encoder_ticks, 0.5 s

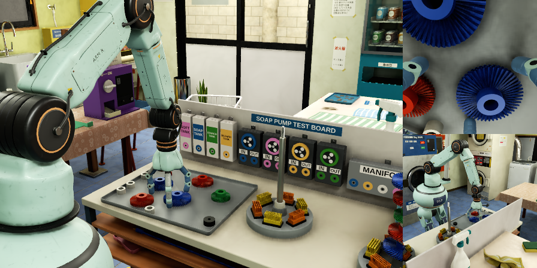R joints -9 47 105 -3 22 93, 457 78 770, 0 0 -100, 15 -99 0, 108, tips 0 -62 147, 54 31 146, -54 31 147. Torso joints 290. Base. Camera -434 -653 1359, 78 53 -33, 56 -83 -2
1945,2578,3243,2019,2296,3105,108,0,-62,147,54,31,146,-54,31,147,290,0,0,2048

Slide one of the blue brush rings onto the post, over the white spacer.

1945,2578,3244,2019,2295,3105,93,0,-56,146,46,27,146,-46,27,146,290,0,0,2048
